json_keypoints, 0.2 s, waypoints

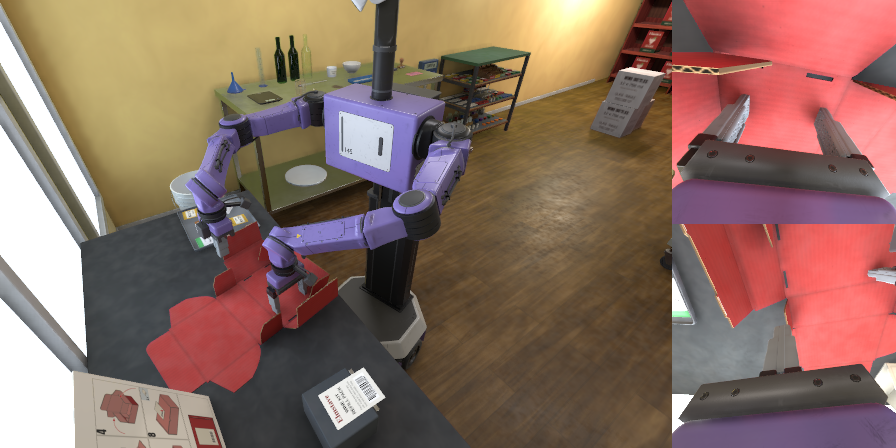R 591 -139 143, 1 -4 -100, 7 100 -4, 0. L 522 43 15, 0 0 -100, 100 -7 0, 88. Base. Camera 908 563 763, -60 -52 -61, -65 76 -2
{"right": {"points": [589.3, -133.8, 263.1, 589.9, -148.9, 143.6, 591.4, -128.9, 142.8]}, "left": {"points": [522.1, 42.9, 134.8, 575.9, 38.9, 14.9, 468.6, 46.5, 14.7]}, "base": [0.0, 0.0, 0.000]}

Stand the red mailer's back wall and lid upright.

{"right": {"points": [647.2, -139.2, 231.2, 651.0, -150.9, 111.4, 652.5, -130.9, 111.2]}, "left": {"points": [521.7, 43.7, 121.0, 575.7, 39.8, 1.1, 468.0, 46.9, 1.0]}}
